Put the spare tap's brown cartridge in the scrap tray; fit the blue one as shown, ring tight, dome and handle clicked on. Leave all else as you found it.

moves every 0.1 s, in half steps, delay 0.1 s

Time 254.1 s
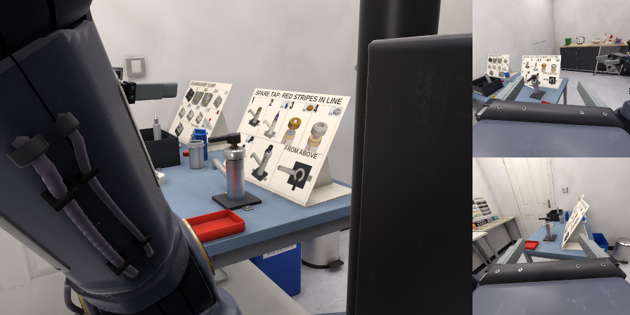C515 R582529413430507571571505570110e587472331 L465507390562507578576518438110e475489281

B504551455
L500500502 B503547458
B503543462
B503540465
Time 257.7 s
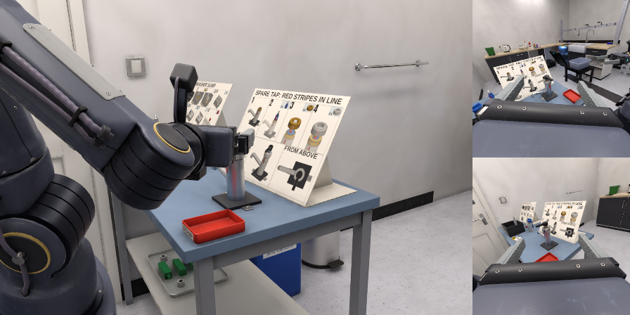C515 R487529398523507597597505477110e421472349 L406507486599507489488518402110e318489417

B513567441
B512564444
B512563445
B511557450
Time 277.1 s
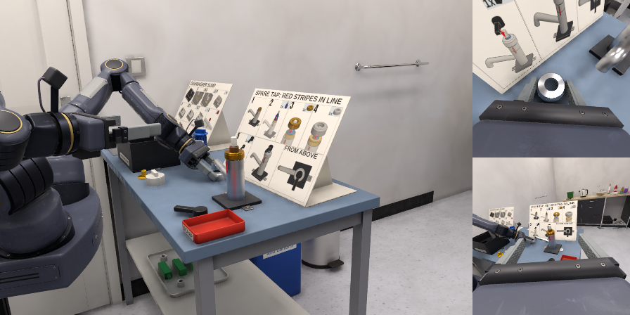C515 R452529424562507578578505438110e369472412 L482591534573565477470500404057e390512592

hold
hold
R498498498500500500462 L500498498500500500522
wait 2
R498500500
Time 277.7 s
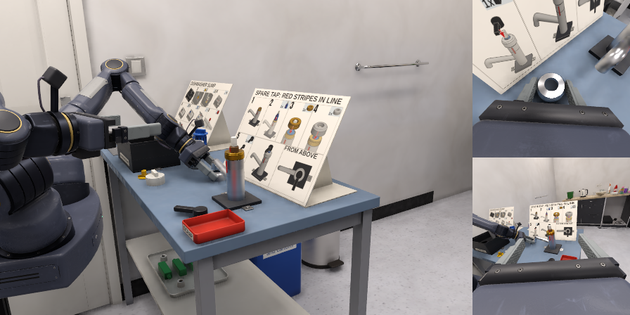C515 R452529424562507578578505438110e369472412 L483591534573565477471500404057e391512592

hold
hold
hold
hold
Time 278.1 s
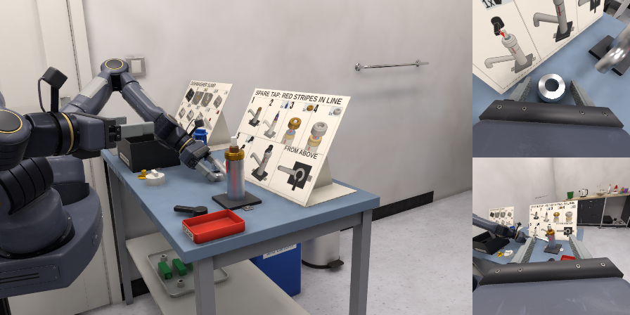C515 R452529424562507578578505438072e369472412 L483591534573565477471500404079e391512592

R500500500 L496498501
R504502509494498501500 L486488503
R510504520486496503500 L473476508
R517506533479492506500 L460464512
R525510544473488510500 L454460514
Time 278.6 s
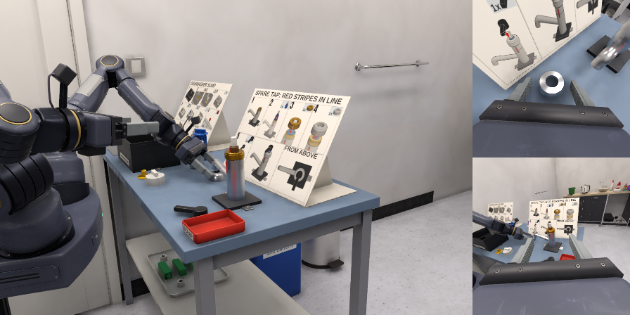C515 R454530427560513579579502439072e368472412 L479588535573565478471500404079e387509591

R530512549469488510500 L459466510
R530512549469488510500 L473478506
R531512551467488511500 L486488503
R531512551467488511500
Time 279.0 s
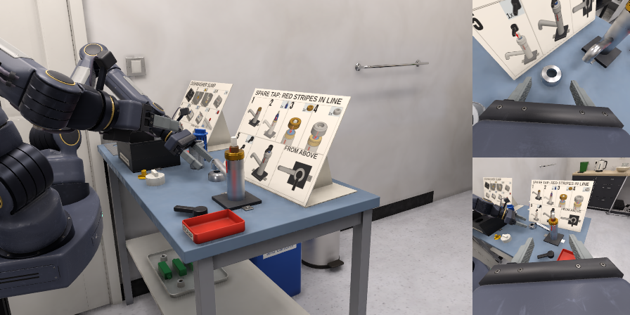C515 R461532438550536579585496447072e366473411 L471581537573565478471500404079e376499587

R530512549467488511500
R532512548467488511500
R532512548467488509500
R530512549467488509500
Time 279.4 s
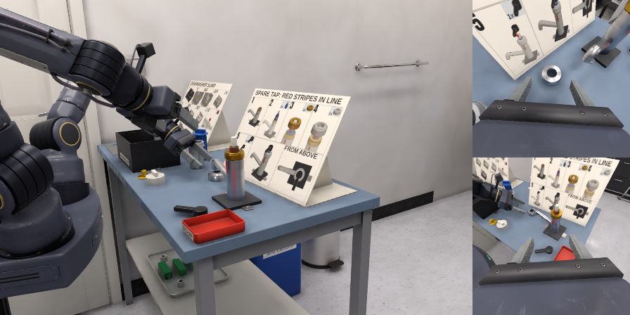C515 R469535449539558571590492457072e372472407 L471581538573565477471500404079e376498586

R530512547467488511500
R530510545467488511500
R532510547467486511500
R530508545467486511500
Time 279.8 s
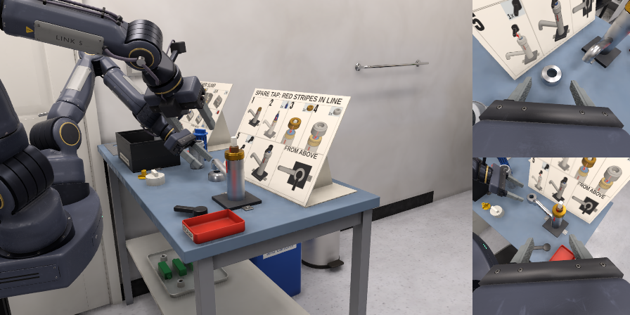C515 R477538461526579555595490471072e392473399 L471581538573565477471500404079e376498586

R532508545467488509500
R532508545467490509500
R532508545467490509500
R532510545467488509500
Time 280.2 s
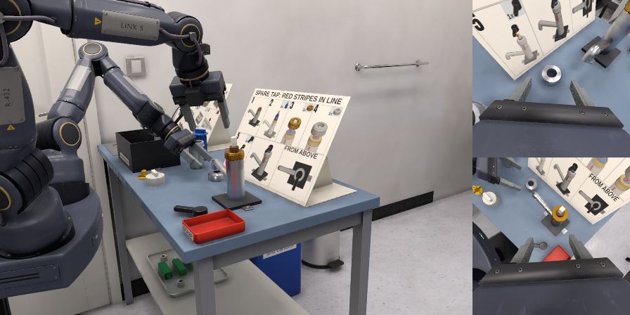C515 R483540470516591539598491481072e412478396 L471581537573565478471500404079e376498586

R531508543467488509500
R531506543467488511500
R531506541469488510500
R528510539471488508500
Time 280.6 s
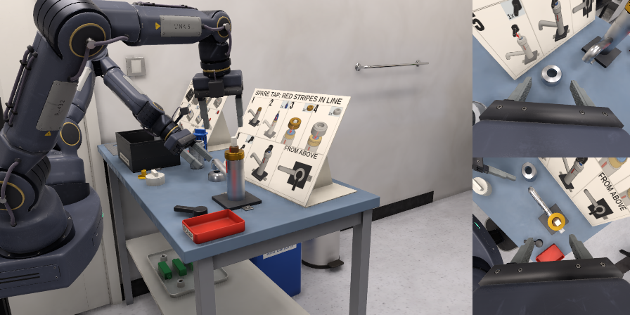C515 R492542481504599514600497493072e439487413 L471581538573565478471500404079e376498586

R521520530477490507500
R515534522482494504500e539532551
R508552511490496502500
R503562504
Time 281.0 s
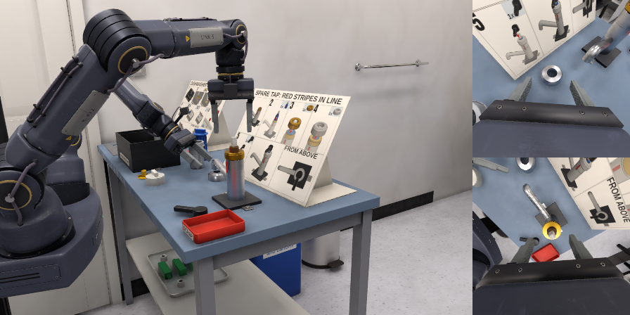C515 R495548486500600500600500498072e447493423 L471581538573565477471500404079e376498586

R500560498
R498552498
R498538498
R500524498
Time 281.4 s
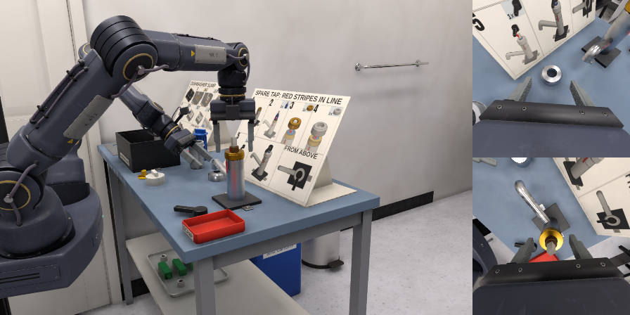C515 R496561486500600500600500499072e450496423 L471581538573565477471500404079e376498586

R500510498
R498504498
R498500498
hold
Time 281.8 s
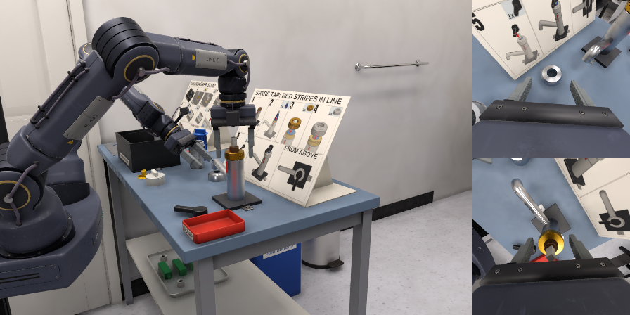C515 R496563486500600500600500498072e450496423 L471581538573565477471500404079e376498586

hold
hold
hold
R497498496
R495496497
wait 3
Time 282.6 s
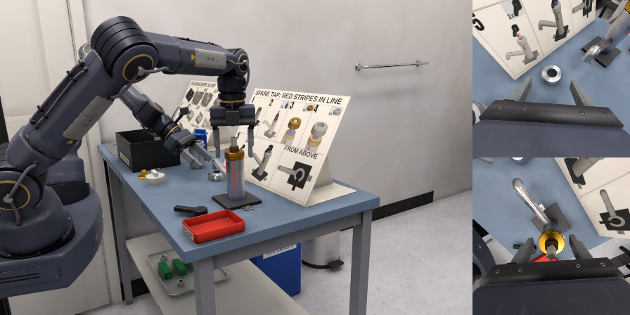C515 R495563486500600500600500498072e450496423 L471581538573565477471500404079e376498586

R500500498500500500460
R500498498500500500460
R497498496500500500460
R498498498500500500460
R498498498500500500460
